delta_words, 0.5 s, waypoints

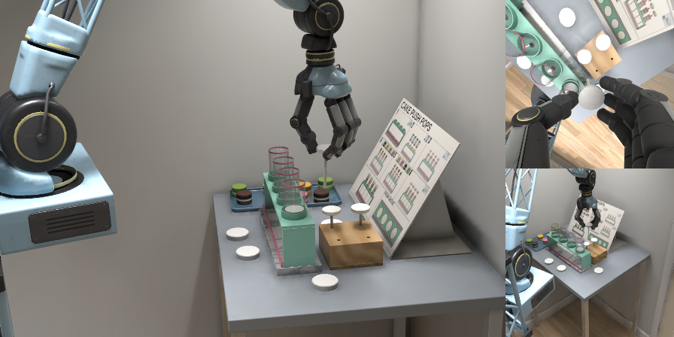R 133 485 1528, 3 100 -2, 82 -4 -57, 38, tips 0 -29 175, 30 23 177, 0 32 178, -30 24 177. Base. Camera 761, -1 33 94, 100 4 0

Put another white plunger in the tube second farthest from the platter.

R left 68 up 39 away 61 ccw 36 close 15t500504499i500500499m500492498r500501500 B500500500
